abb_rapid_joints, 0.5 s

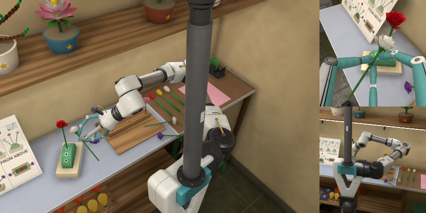R joints 104 34 -77 124 -108 64 -19, 490 129 235, 46 59 -66, 52 -78 -33, 15, tips 0 -5 197, 15 10 199, -15 10 200. Torso joints 256. Base. Camera -251 414 1152, 51 -50 -70, -66 -75 5
MoveAbsJ [103.7,34.2,-76.7,124.1,-107.9,64.0,-19.2], vmax, fine, tool0;
g_MoveTo 15.0;
Set_thumb [0.0,-5.1,197.3];
Set_index [15.5,10.2,199.4];
Set_middle [-15.0,10.0,199.8];
Set_torso [256.2];
Set_base [0.0,0.0,0.0];

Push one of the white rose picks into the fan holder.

MoveAbsJ [99.2,34.8,-80.8,125.4,-124.4,41.8,-47.8], vmax, fine, tool0;
g_MoveTo 11.5;
Set_thumb [0.0,-1.4,195.6];
Set_index [15.4,8.8,199.8];
Set_middle [-14.8,8.0,199.4];
Set_base [0.1,0.1,0.0];
